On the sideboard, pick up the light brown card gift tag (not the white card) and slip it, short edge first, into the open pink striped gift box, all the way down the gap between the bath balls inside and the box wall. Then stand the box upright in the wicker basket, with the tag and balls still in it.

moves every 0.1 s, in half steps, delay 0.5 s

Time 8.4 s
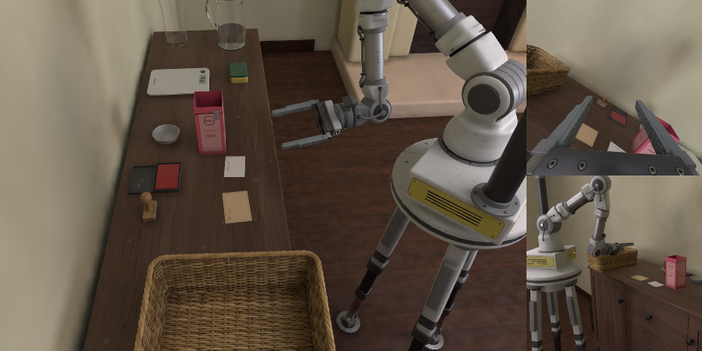C544 R508665458404507473473459587080e564577497

hold
R500502498
R497504486495494497500
R492510467488484493500
R487518446481472488500e496506501
R486528427475462483500e495510505
R491536414473456476500e495512503
R497546404475450467500e492512500
R501556405482446459500e492512500
R505566419491448455500e490512500
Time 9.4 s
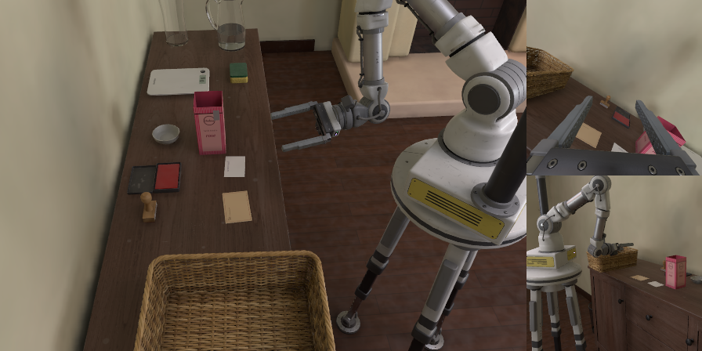C544 R508666455405508469468463587080e564577496

R506576439503454452500e487512499
R500582465515464451500e487512497
R486586493526474455500e489512498
R468584520535486458500e489512497
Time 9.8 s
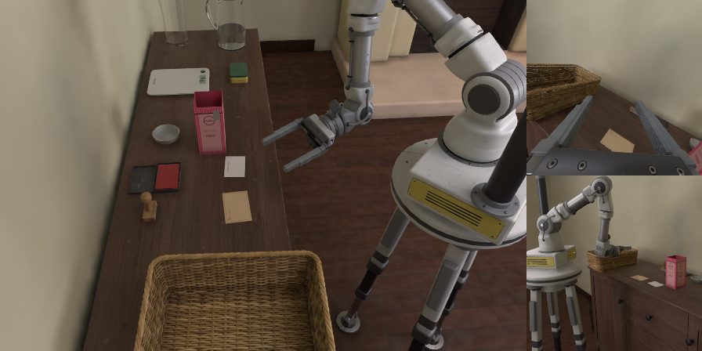C544 R506672439420515442440484579080e562580497

R450576541539498468500e489512498
R436560557540508478500e491510498
R427544563538514487500e491510498
R423528564533518492500e493508498
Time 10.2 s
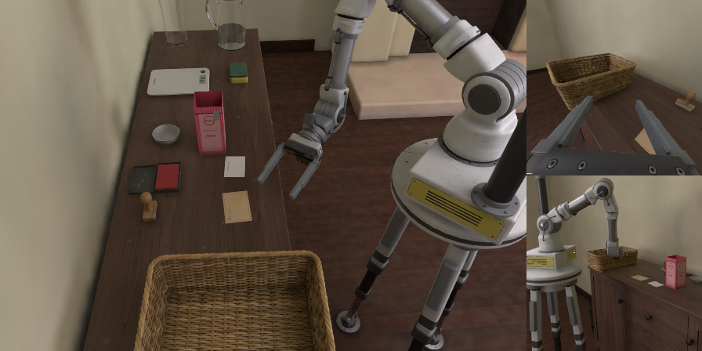C544 R507686427449536421418507556080e560583497

R431516556526518498500e496508501
R445508544519516502500e498506500
R465502527513512501500e498504500
R485500514e500502502
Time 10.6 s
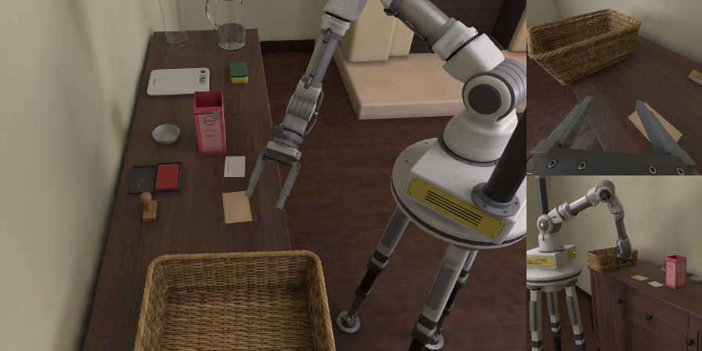C544 R498701433463563432418512555080e558586497

Re500502502
hold
R500500498
hold
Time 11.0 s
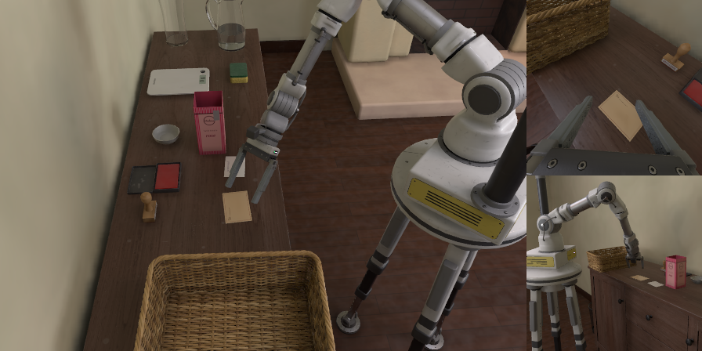C544 R484705443458575449424502566080e557588496

R500504498
R500518498
R498534499500502502500
R496554499500504502500
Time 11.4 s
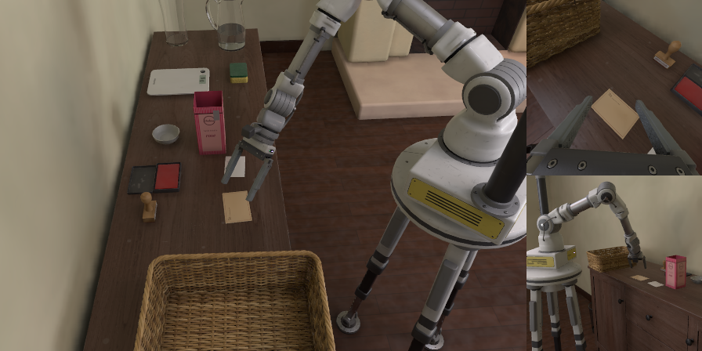C544 R482705445457577453426500568080e557588496

R496564501
R496560499500502500500
R498546499500502500500
R500530500
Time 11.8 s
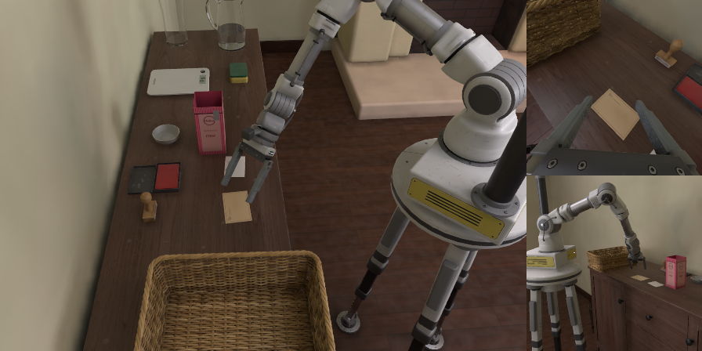C544 R482707445457577453426500568080e556589497

R502520501500502500500
R505512503500508500500
R512512507501516498500
R523514511501528498500
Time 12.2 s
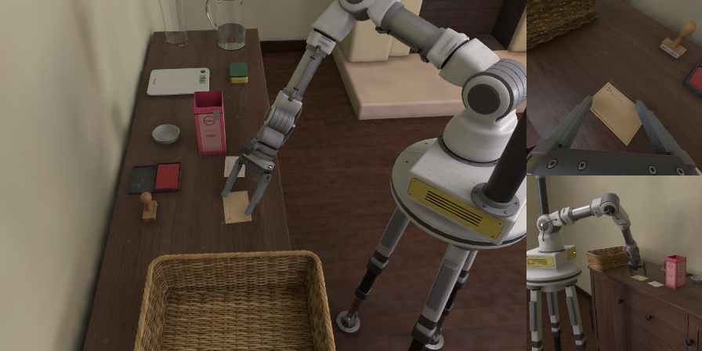C544 R481718445456577453428500569080e555601502

R531514517501536498500
R536512522500542498500
R534512522501544496500
R536512522501546496500e575610527
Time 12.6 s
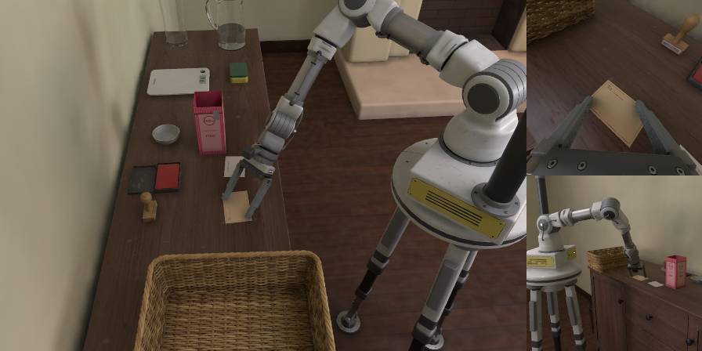C544 R482721445453576454430500571080e556607504

R536512522501546496500e563598515
R536512522501546498500e553588506
R536512522501546498500
R536512522499546496500e521548495
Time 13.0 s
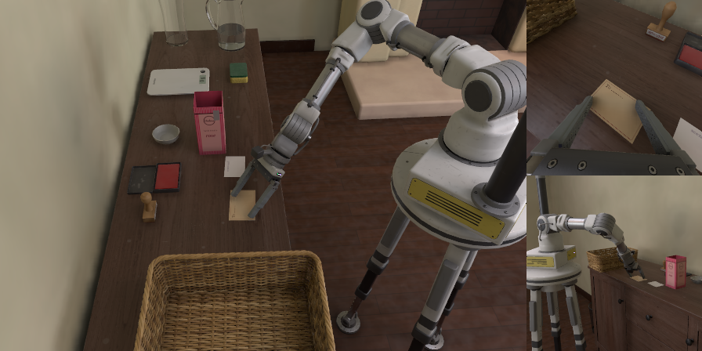C544 R486721447444575466448500585080e571623518

R536512522499544496500e497514495
R538512522501544496500e480498493
R538512520499544496500e479504491
R538512520499544496500e477506489
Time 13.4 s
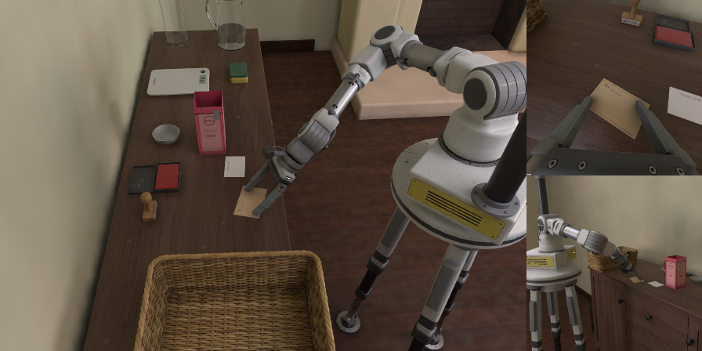C544 R492721451436576484476500597080e584642522

R533512517499540496500e472502488
R526512512499530494500e473496490
R519512510499520494500e480494493
Re489496497
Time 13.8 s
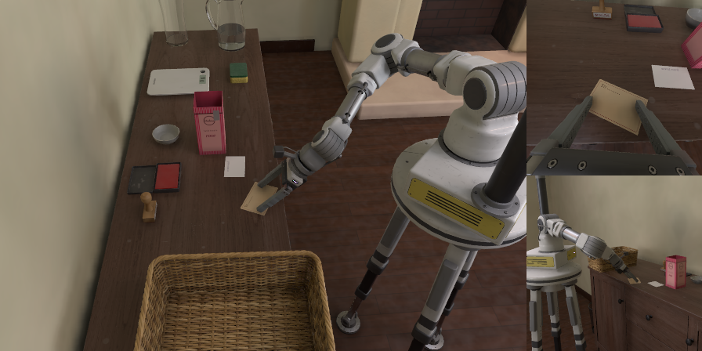C544 R498720455434575503504500600080e586647521

hold
hold
hold
R515510503
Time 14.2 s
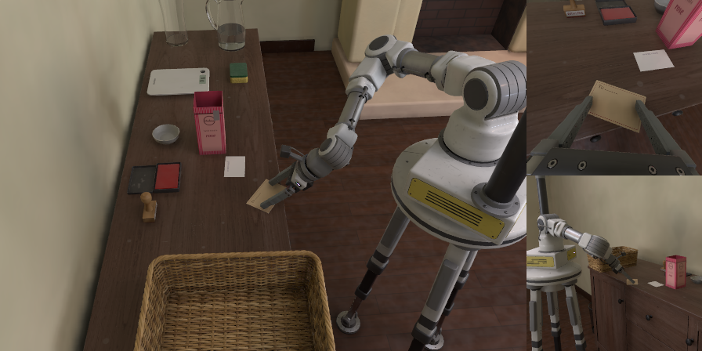C544 R503721458437575517526500596080e582648519

R525510502
R533512502
R533510502
R527498502493502498500
R517486502487500499460
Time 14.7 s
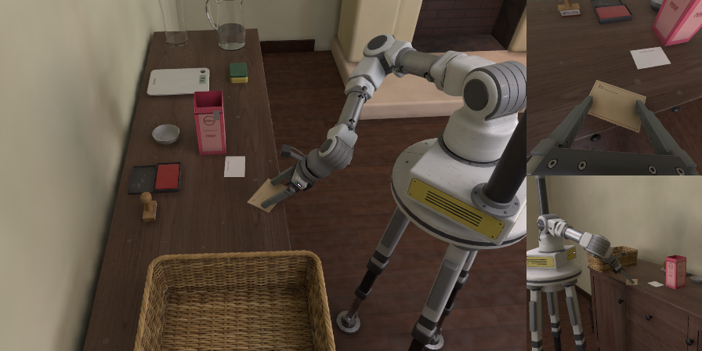C544 R503721458437576519529500596080e580647519

R510474506478500503460
R510470508473498507460
R514478513467498510460
R518490514464498511474
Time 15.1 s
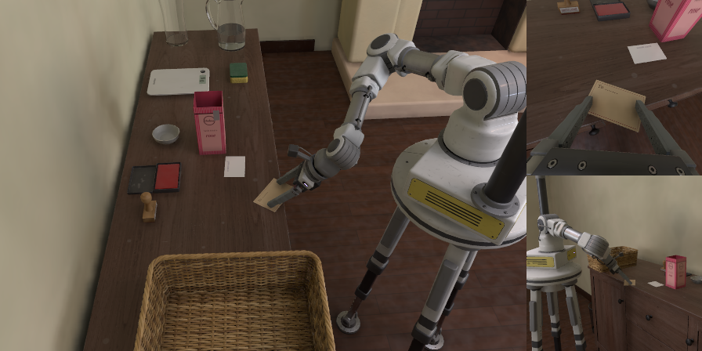C544 R508720459437576519529500596080e583647520

R521498518462498511500
R521500518459498510500
R521500518461498510500
R518498516462498511500
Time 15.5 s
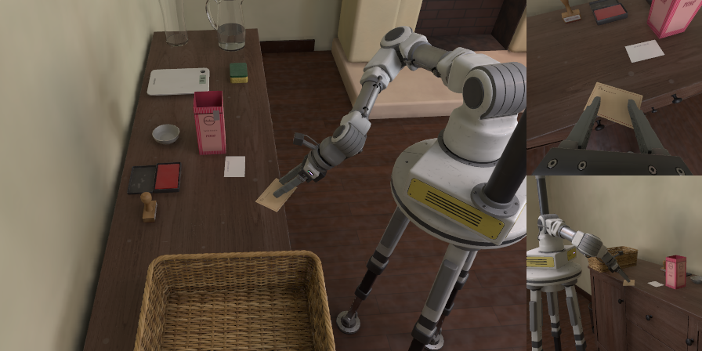C544 R511716460436576507528515595043e592644525

R520498516462498511500
R521498518462498511500
R521500518462498511500
R519500518462498511500
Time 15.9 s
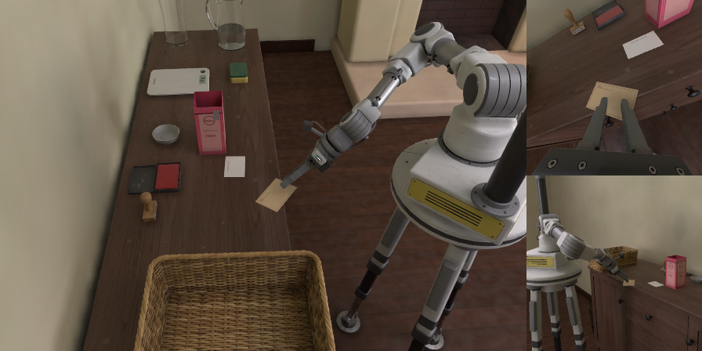C544 R514715463431571487526541588024e614643529

R518500516462498511500
R518498516462498511500
R518498516464498511500
R518498516466498510500
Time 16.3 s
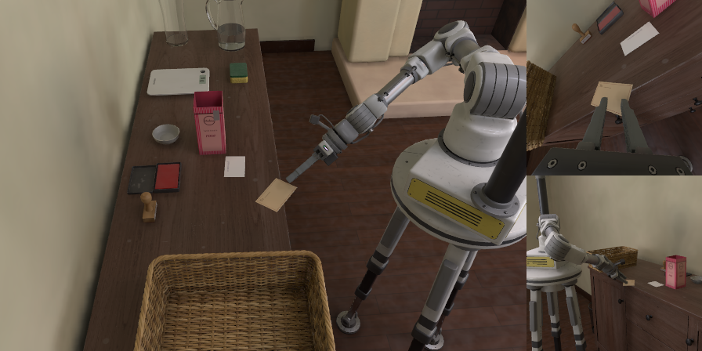C544 R518715467427561469521563574024e630642528

R513498511475498508500
R510498508483498504500
R504498501492498502500
hold
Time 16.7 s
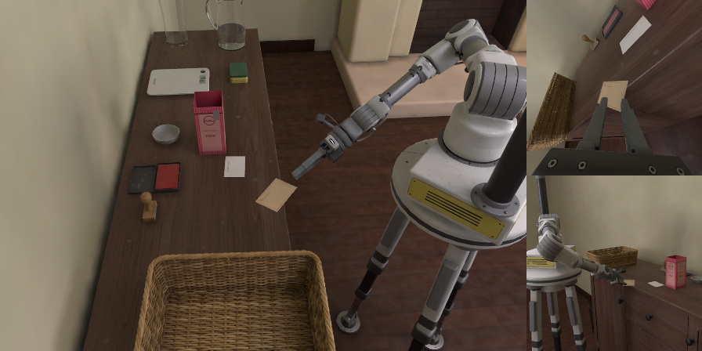C544 R522715470423545455516582555024e637640527

hold
hold
R498504500494500501500
R498508499486500503500
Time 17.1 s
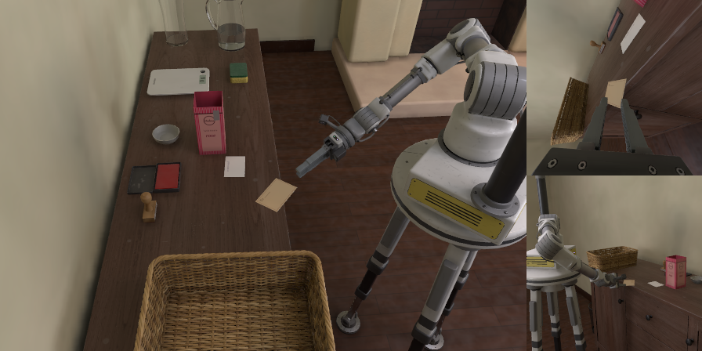C544 R524714473422534447512590542024e638640527

R498514499477498506500
R497518497469498510500
R495522497464498511500
R495522497462500511500
R493520496466498510500
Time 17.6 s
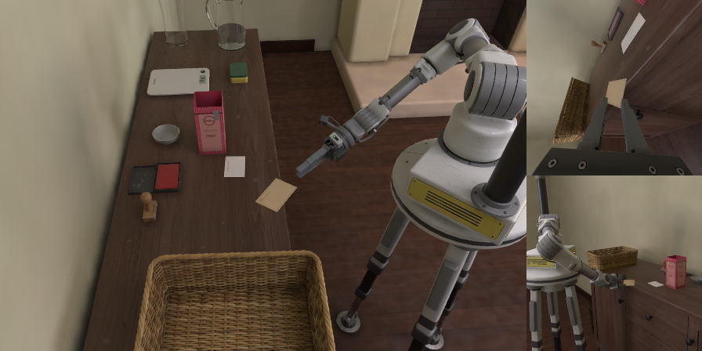C544 R524715473422532446511591539024e637640527

R487518491469498510500
R477512483479498505500
R470506477488500503500e480538486
R470500479
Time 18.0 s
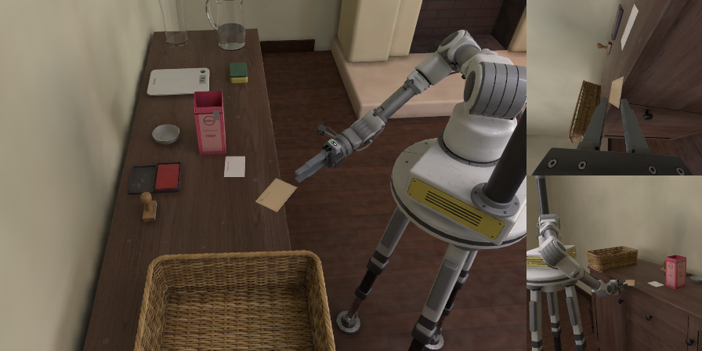C544 R524718472421516440505598519024e634647526

R477502483
R487500491
R495500495
hold
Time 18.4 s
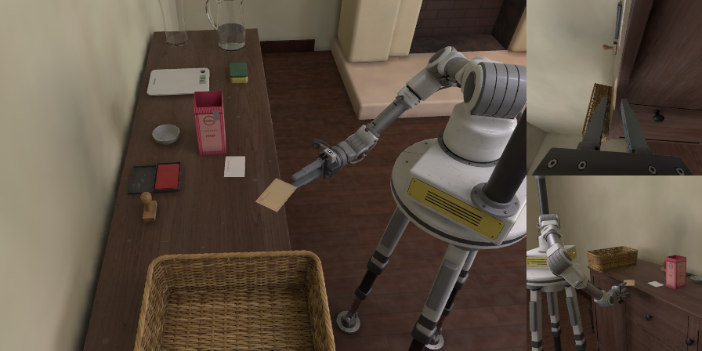C544 R520721470422501438500600501024e628658523

R500500502500500500476
hold
hold
hold
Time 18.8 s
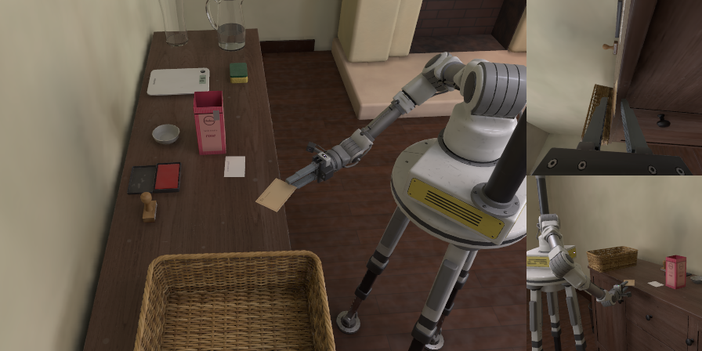C544 R517721466422500438500600500024e626662522

hold
hold
R498484500501500498500
R493466504503500495500
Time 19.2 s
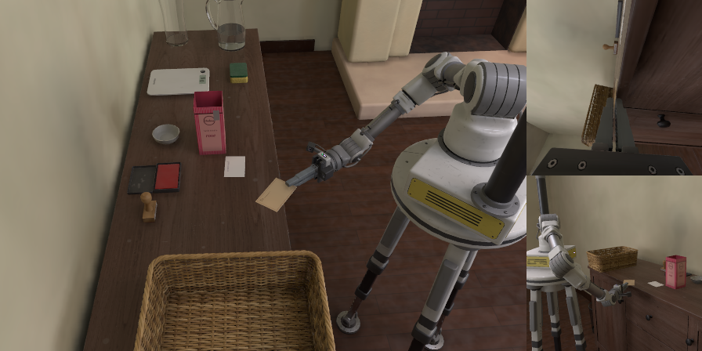C544 R517721467422500438500600500000e626662522

R480440509509500487500
R466426514516500480500
R466428514517500477500
R474448511514500482500
R485472506
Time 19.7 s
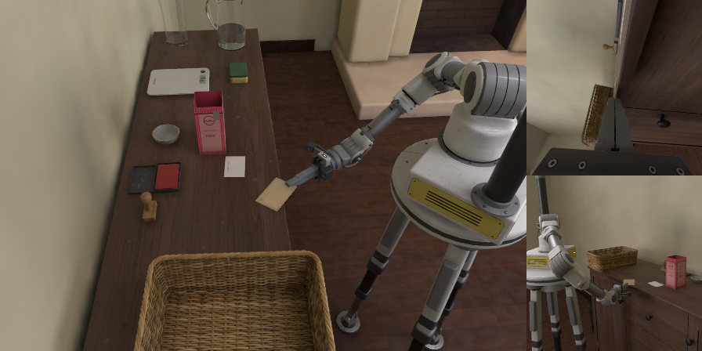C544 R517721467422500438500600500000e626661522

hold
hold
hold
R492486510505498497500
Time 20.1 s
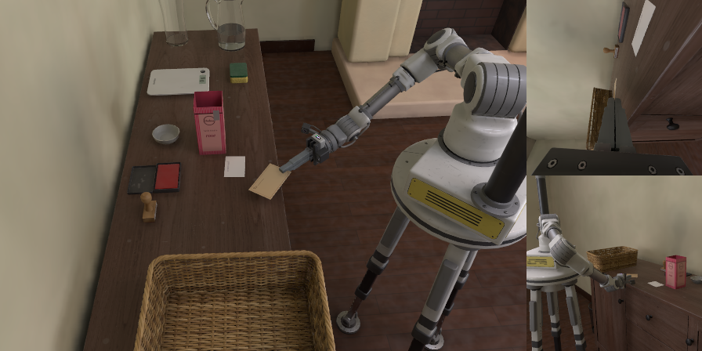C544 R511708469422515439511599509000e624644528

R485470522511496495500
R470446538520494491500
R461428551528492489500e445364503
R452414557532490488500e432342490
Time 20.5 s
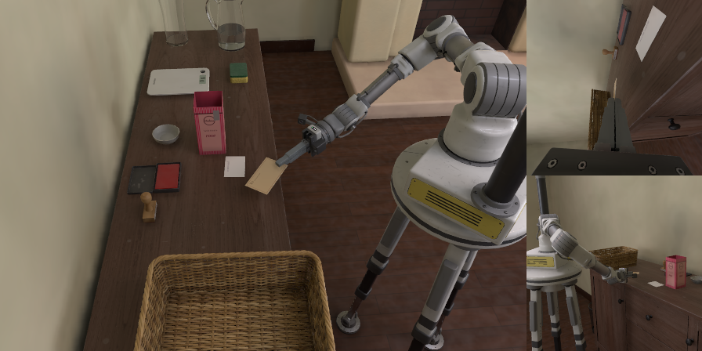C544 R509704469423520439515598512000e622639530

R450414556534490486500e429334472
R450414556534490486500
R449414552534490486500
R449416554534490488500
